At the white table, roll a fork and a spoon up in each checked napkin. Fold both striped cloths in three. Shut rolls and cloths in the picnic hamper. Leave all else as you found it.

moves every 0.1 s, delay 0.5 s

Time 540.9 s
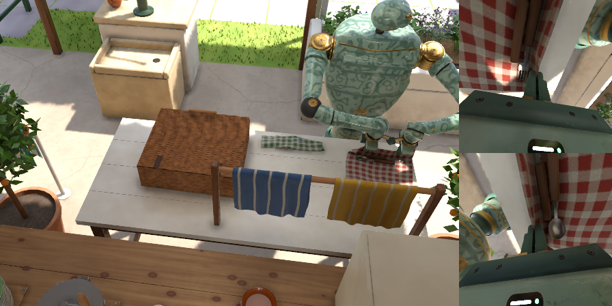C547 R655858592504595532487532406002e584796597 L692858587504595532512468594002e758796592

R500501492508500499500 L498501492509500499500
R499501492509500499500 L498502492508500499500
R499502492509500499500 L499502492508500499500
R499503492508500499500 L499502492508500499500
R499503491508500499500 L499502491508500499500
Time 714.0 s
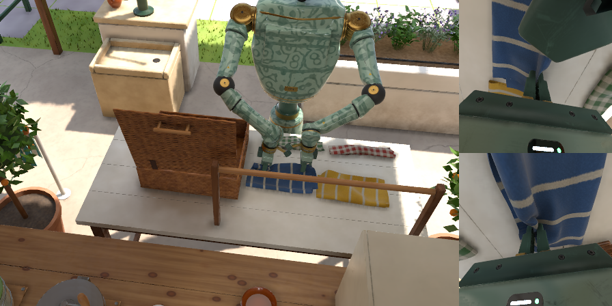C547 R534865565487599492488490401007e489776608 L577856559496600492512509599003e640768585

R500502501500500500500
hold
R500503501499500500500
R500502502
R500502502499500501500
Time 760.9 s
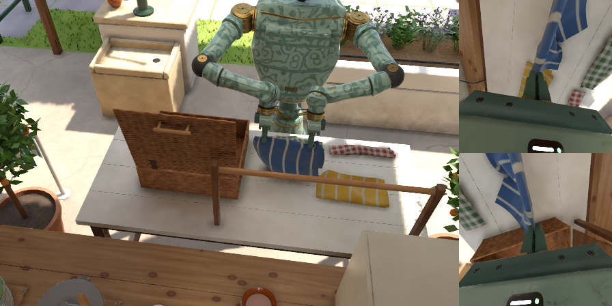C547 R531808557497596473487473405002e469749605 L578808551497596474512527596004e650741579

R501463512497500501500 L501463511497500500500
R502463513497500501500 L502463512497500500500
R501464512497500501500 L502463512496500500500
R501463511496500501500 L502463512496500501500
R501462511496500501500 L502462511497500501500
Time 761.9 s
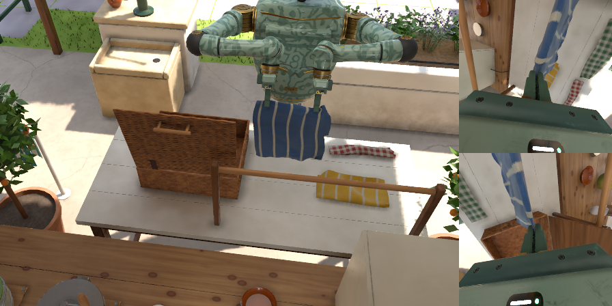C547 R532766565494591458488458410002e465723606 L579766558494591459511542590003e655714583

R500492501 L500492502
hold
hold
R500500501
hold
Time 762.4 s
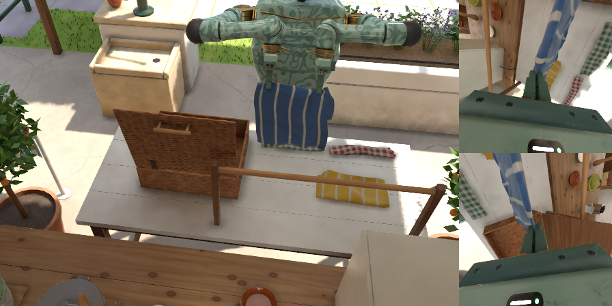C547 R533749569494588453488453412002e465712609 L580749563494588454511547588003e656701588

hold
L501499500
hold
hold
hold
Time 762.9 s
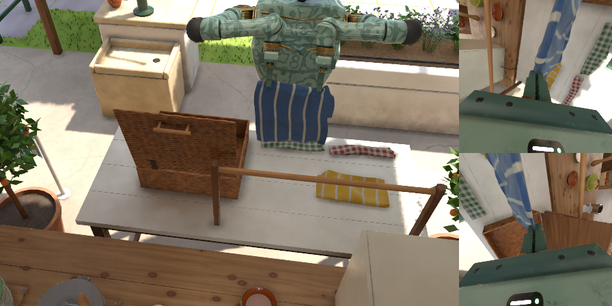C547 R533748569493588453489452413002e466710609 L580748563494588454511547588003e656700589

hold
hold
hold
hold
hold
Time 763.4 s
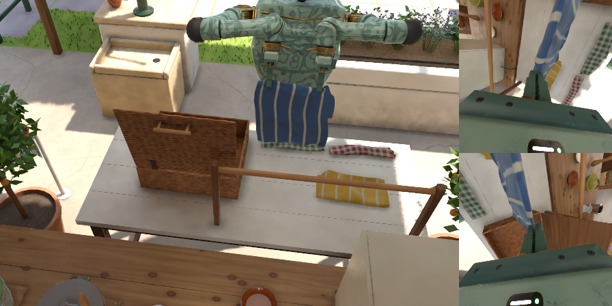C547 R533748569494588453489452413002e466710609 L580748563494588454511547588003e656700589

hold
hold
hold
hold
hold
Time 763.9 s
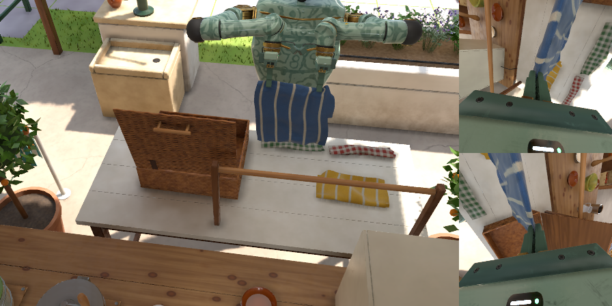C547 R533748569494588453489452413002e466710609 L580748563494588454511547588003e656700589

hold
hold
hold
B500499500
B500496500
B499490500
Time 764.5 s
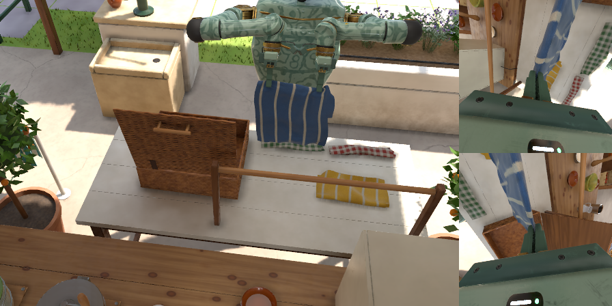C547 R533748569494588453489452413002e466710609 L580748563494588454511547588003e656700589

B498484500
B498478500
B498472500
B498467500
B497463500
B497459500
B496455500
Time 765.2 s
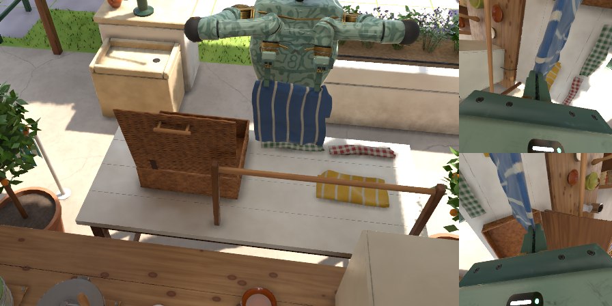C547 R530748570493588453489453413002e462710610 L576748564493588454511547588003e652700590

B496453500
B496450501
B496448501
B496448500
B496447500
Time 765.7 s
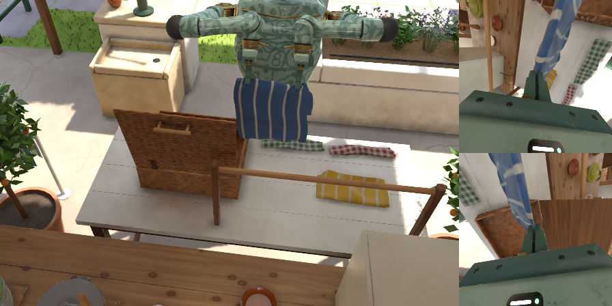C547 R511748574493588453489453413002e443710614 L558748567494588454511547588003e634700593

B496448500
B496449500
B496451500
B496453500
B496457500
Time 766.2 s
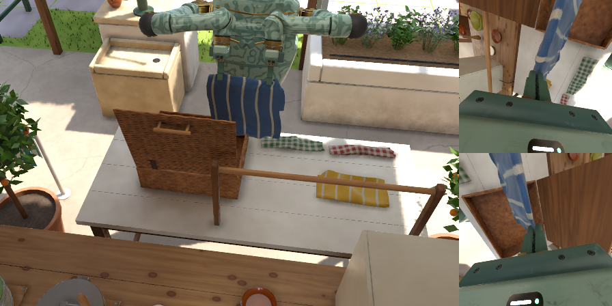C547 R487748579494588453489452413002e417710619 L533748573494588454511547588003e607700599

B497460500
B497464500
B497469500
B498475500
B499480500
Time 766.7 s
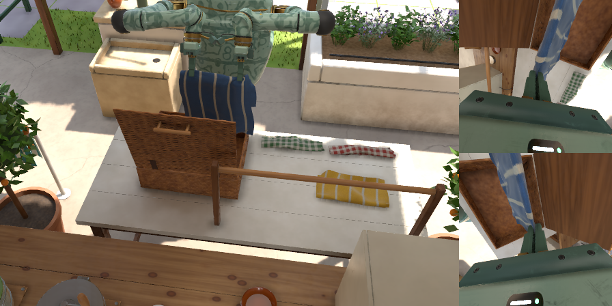C547 R456748585494588453489452413002e389710625 L503748579494588454511547588003e579700605

B499486500
B499491500
hold
hold
hold
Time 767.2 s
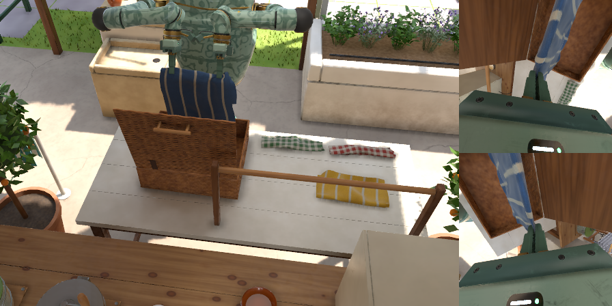C547 R438748589494588453489452413002e371710629 L485748583494588453511547588003e561700609

L501500500
hold
hold
hold
hold
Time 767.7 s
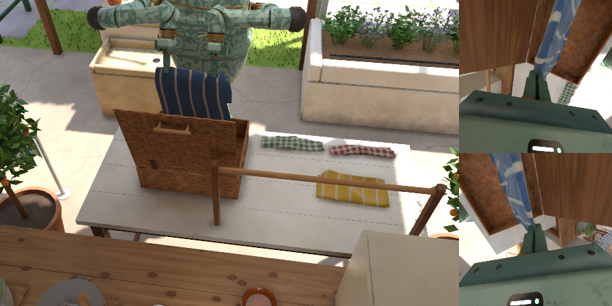C547 R434748590494588453489452413002e367710630 L481748584494588453511547588003e557700610

hold
hold
R500506502 L500506502
R500512504501500500500 L500512504501500500500
R500519505 L500519505
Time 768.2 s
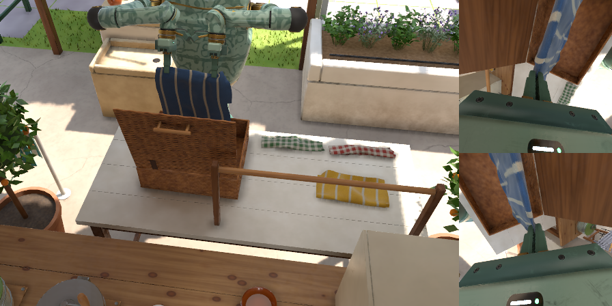C547 R434748590494588453489452413002e367710630 L481748584494588454511547588003e557700610

R501523505501500500500 L500524505501500500500
R501525505502500499500 L500526505501500500500
R501525504502500499500 L500525504501500499500
R500526504502500500500 L500525504501500499500
R500526503 L500526503502500500500
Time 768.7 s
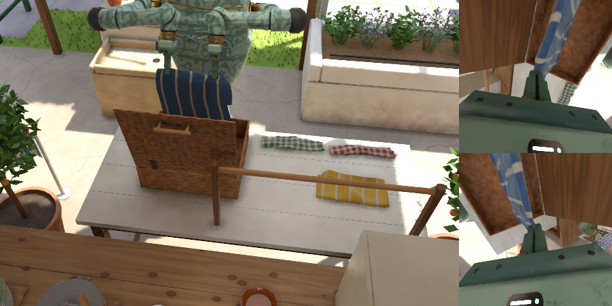C547 R434751591494588453489453412002e367712629 L481751585494589454511546588003e557701609

R500525503501500500500 L500526503
R501525502501500499500 L501526502501500500500
R501526502502500499500 L500525502501500500500
R500526502 L500525501501500500500
R500525501501500500500 L500526501501500500500
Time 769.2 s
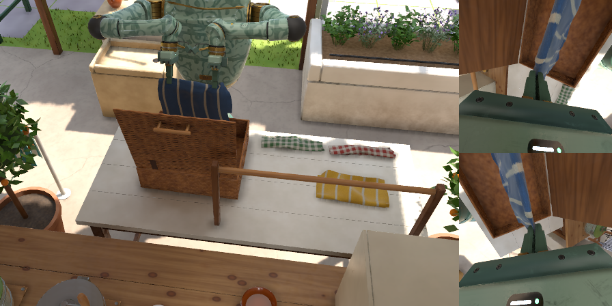C547 R434763593494590456488456411002e366720628 L481763587495589456512545589003e556708606

R500525500501500500500 L500526501502500500500
R500524497 L500525497
R499524493 L499524492
R499522489 L499522489
R498520486 L498520486
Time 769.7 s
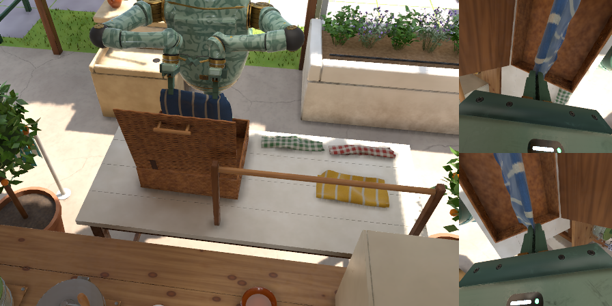C547 R435779594495591459488458410002e365730627 L481779588495591458512542590003e555717603

R498518483 L498519483
R498518482 L498517482
R498517481501500499500 L498516481
R498517481 L497517481500500500500
R497516481501500500500 L497517481501500500500
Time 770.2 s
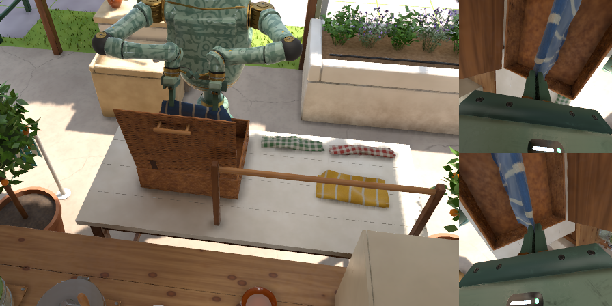C547 R434793591494591460488459409002e366738627 L480793585495592460512540591003e554727601

R497516482501500500500 L498517482502500500500
R498517482502500499500e506507498 L498517482
R498517481 L497516481501500500500
R498516481501500500500 L497516481502500500500
R498517482502500500500 L497517482
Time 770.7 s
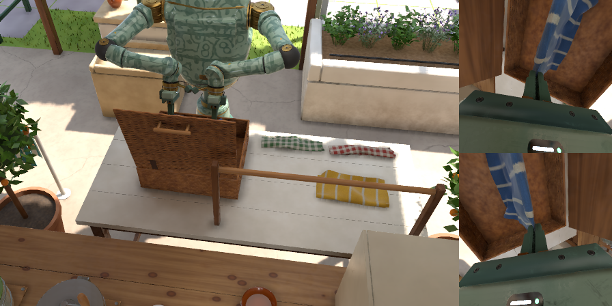C547 R433802582495592461488461409002e367745627 L479802576495592460512540591003e553735601

R498517482 L498516482501500500500
R498517482501500499500 L498517482502500500500
R498516481501500499500 L498517482
R498516482502500499500 L497517482501500500500
R498516482502500500500 L497515482502500500500
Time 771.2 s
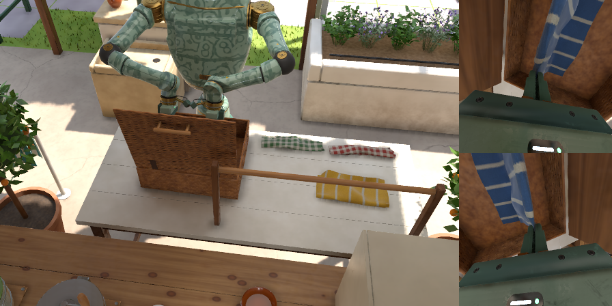C547 R431813570495593464488464408002e371750625 L478813564496593464512536593003e548742600

R498515484501500500500 L498514484
R498511488 L499511488
R499506493500500500500 L499507493500500500500
R500502497 L499502497
hold
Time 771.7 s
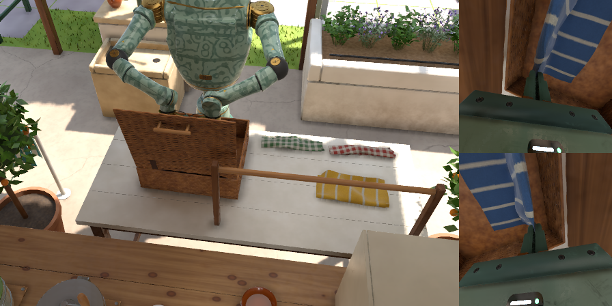C547 R430823560496595468488468406002e378755624 L476823554496595468512533594003e542749600

hold
hold
hold
hold
hold
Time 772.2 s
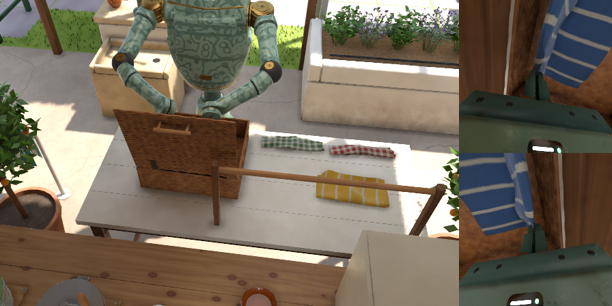C547 R429828554496595469488469406002e383758622 L476828548496595469513531594003e537752600

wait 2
R501502505 L501502505
R501505510 L501505510
R501508514 L501508514
R502509517501501500500 L502509517501500500500
R502511517 L503511517
R502514517502500500500 L503513517501500499500
R502515516 L502515516501500499500
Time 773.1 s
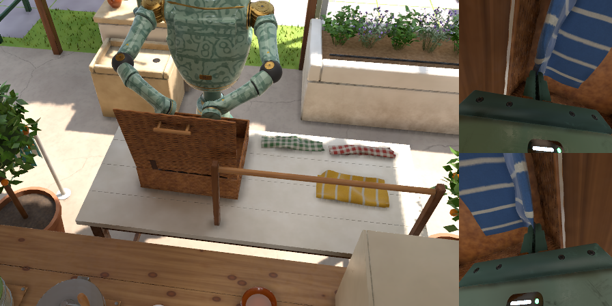C547 R429829555496595469488469406002e382758623 L476829549496595469513531594003e538752600

R502514515502500500500 L501515516502500499500
R502515515 L502515515
R502515515501500501500 L502515515501500499500
R503515516501500501500 L502515515501500499500
R502514516502500501500 L502515516502500499500
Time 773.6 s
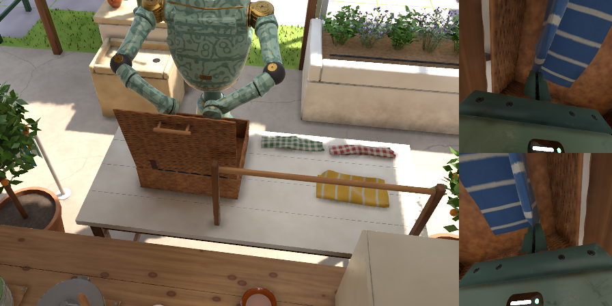C547 R430834562496595470487470406002e380762625 L477834556496595470513530594003e541755601

R502515515 L502515516
R502515515502500500500 L502514515501500499500
R502515515 L502515515501500499500
R502515515502500500500 L502515514501500499500
R502515515e501506502 L502515515502500499500
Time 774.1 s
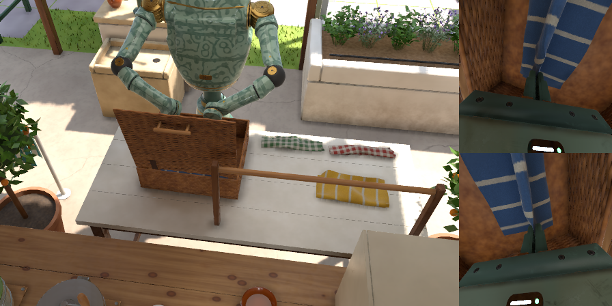C547 R432843572495596473488473405002e379767628 L478843565498596472513528595003e541760603

R502515515501500501500 L502515515
R502514514501500500500 L502515514501500500500
R502513513502500500500 L502514513501500500500
R501510510 L501510510501500500500
R501506506 L501506507
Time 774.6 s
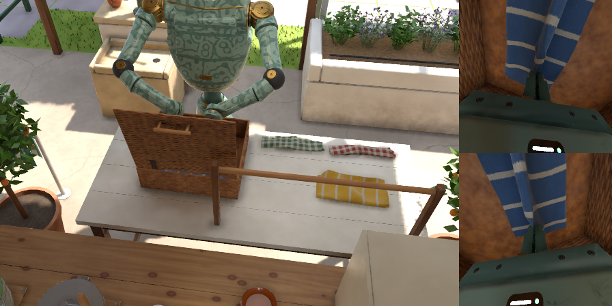C547 R433852580494597476488476404002e379771630 L479851573500597475514525596003e541765605

R500503503
L500500501
hold
hold
L500500500
